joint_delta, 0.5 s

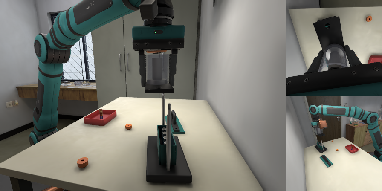R joints 15 25 58 0 97 -124, 862 -222 1046, 0 0 -100, -95 -32 0, 55. Camera 961 -565 1090, -36 91 -22, 93 36 -2

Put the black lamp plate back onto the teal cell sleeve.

R496519488500490504490
